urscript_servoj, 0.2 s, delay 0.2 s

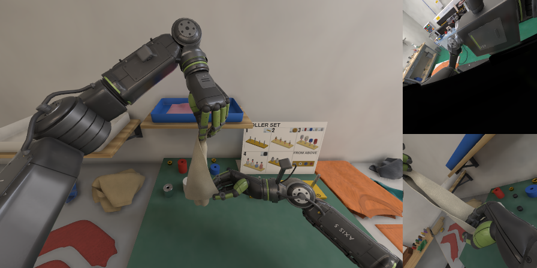R joints 25 48 -30 124 -82 43 -129, 374 -38 249, -37 91 -20, 93 36 -11, 17, tips 16 31 124, 21 63 125, 4 64 125, -12 63 122, -28 65 109. L joints 109 6 -70 57 136 -115 -76, 406 -5 433, 0 -1 -100, 87 50 0, 0, tips 14 -52 121, 23 -51 126, 3 -48 126, -13 -47 122, -27 -49 109. Torso joints 469. Base. Head 0 32. Camera 112 -1 612, 85 0 -52, 0 -100 0
servoj([0.4404, 0.8324, -0.5166, 2.1587, -1.4272, 0.7587, -2.2558]) # right
rq_move(210) # right
set_thumb([0.016, 0.031, 0.124]) # right
set_index([0.021, 0.063, 0.125]) # right
set_middle([0.004, 0.064, 0.125]) # right
set_ring([-0.012, 0.063, 0.122]) # right
set_little([-0.028, 0.065, 0.109]) # right
servoj([1.8997, 0.1102, -1.2198, 0.9901, 2.3765, -2.0063, -1.3258]) # left
rq_move(255) # left
set_thumb([0.014, -0.052, 0.121]) # left
set_index([0.023, -0.051, 0.126]) # left
set_middle([0.003, -0.048, 0.126]) # left
set_ring([-0.013, -0.047, 0.122]) # left
set_little([-0.027, -0.049, 0.109]) # left
set_torso([0.469])
set_base([0.000, 0.000, 0.0000])
set_head([0.0026, 0.5501])

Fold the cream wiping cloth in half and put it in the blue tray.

servoj([0.4433, 0.8314, -0.5212, 2.1658, -1.4385, 0.7553, -2.2429]) # right
rq_move(237) # right
set_thumb([0.016, 0.037, 0.123]) # right
set_index([0.021, 0.059, 0.124]) # right
set_middle([0.004, 0.061, 0.125]) # right
set_ring([-0.012, 0.060, 0.122]) # right
set_little([-0.027, 0.061, 0.109]) # right
set_thumb([0.021, -0.084, 0.098]) # left
set_index([0.017, -0.023, 0.111]) # left
set_middle([0.006, -0.034, 0.118]) # left
set_ring([-0.013, -0.048, 0.122]) # left
set_little([-0.028, -0.050, 0.109]) # left
set_base([0.000, 0.000, 0.0001])
set_head([0.0055, 0.5508])
